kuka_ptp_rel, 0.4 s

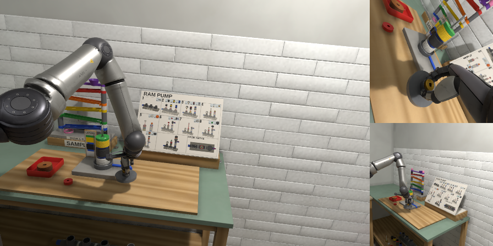R joints 128 32 -49 120 -65 54 21, 301 -422 92, 0 0 -100, 100 -3 0, 23, tips 13 22 104, 20 58 105, 5 58 105, -8 35 48. Torso joints 801. Base. Camera -521 -266 611, 85 -40 -34, -40 -91 9

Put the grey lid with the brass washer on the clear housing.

PTP_REL {A1 7.21, A2 -11.63, A3 -2.83, A4 -3.07, A5 -15.22, A6 -0.53, A7 17.31}
GRIP(8.5)
SET_ring({ring_x 0.0, ring_y 1.0, ring_z -1.2})
